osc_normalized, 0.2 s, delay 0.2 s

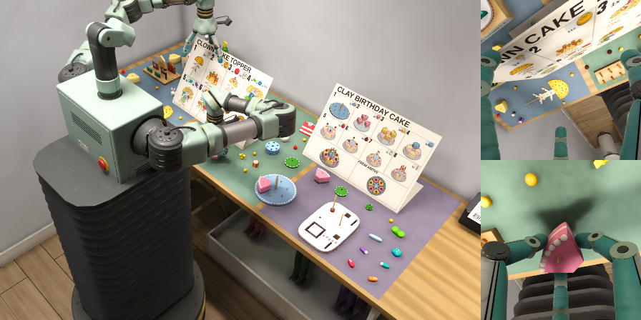R 384 -50 829, 0 0 -100, -70 -72 0, 37, tips 0 -26 146, 24 14 146, -23 13 146. L 577 207 1061, 0 0 -100, 0 -100 0, 142, tips 0 82 147, 71 -41 147, -71 -41 147. Base. Camera -529 -994 2018, 54 49 -68, 69 -72 4

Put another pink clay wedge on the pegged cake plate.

[0.117, -0.334, 0.046, 0.004, 0.011, -0.197, 0.69, 0.000, 0.000, 0.000, 0.000, 0.000, 0.000, 0.000, 0.000, 0.000, 0.000, -0.002, 0.000, 0.000, 0.000, 0.000, -1.00, 0.000, 0.000, 0.000, 0.000, 0.000, 0.000, 0.000, 0.000, 0.000, 0.000, 0.000, 0.000]
